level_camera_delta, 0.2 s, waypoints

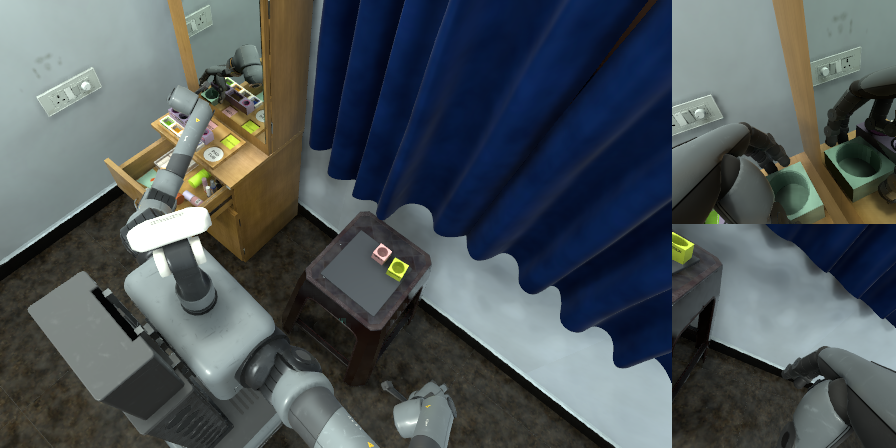R 365 1234 186, -1 100 0, 85 0 53, 96, tips 17 -13 122, 29 106 123, 6 107 125, -18 107 121. L -385 1179 1139, 24 92 30, 77 1 -64, 64, tips 17 -6 123, 27 -87 125, 6 -87 125, -13 -42 62. Base. Camera 1365, 10 86 50, 99 -11 0

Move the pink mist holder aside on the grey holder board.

R500500500 L499491500500500500501t500500500i500500500m500499500r500501504 B500500500
